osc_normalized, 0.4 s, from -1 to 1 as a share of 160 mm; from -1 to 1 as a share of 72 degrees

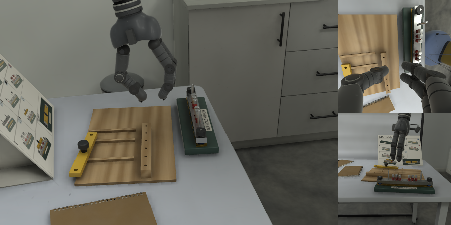R 789 65 124, -25 6 -97, -96 -17 23, 28, tips 0 -26 177, 15 25 179, -15 24 178. Camera 504 907 553, 25 -84 -48, -96 -26 -3

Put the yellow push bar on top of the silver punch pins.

[0.393, 0.394, -0.050, -0.023, -0.084, 0.013, 0.63, 0.000, 0.000, 0.000, 0.000, 0.000, 0.000, 0.000, 0.000, 0.000]
